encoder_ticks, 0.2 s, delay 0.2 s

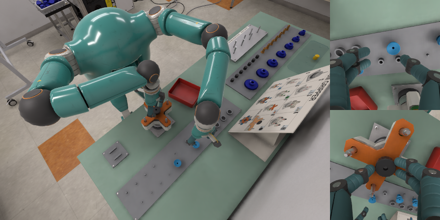R joints 136 48 -87 112 -69 80 144, 407 -10 133, 0 0 -100, -59 81 0, 34, tips 0 -27 145, 12 24 146, -12 26 147. L joints 128 40 -94 67 -73 85 -43, 611 74 88, 0 6 -100, -8 -100 -6, 52, tips 0 35 145, 12 -34 147, -12 -33 146. Torso joints 375. Base. Camera 745 -158 756, -43 25 -87, 57 82 -5
3593,2599,1060,3319,1258,2963,3686,34,0,-27,145,12,24,146,-12,26,147,3501,2506,974,2806,1216,3013,1559,52,0,35,145,12,-34,147,-12,-33,146,375,0,0,2048

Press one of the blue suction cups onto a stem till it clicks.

3573,2644,1088,3234,1271,3021,3463,52,0,-34,145,12,34,146,-12,34,147,3475,2471,969,2791,1200,2984,1573,52,0,35,145,12,-34,147,-12,-33,146,375,0,0,2048
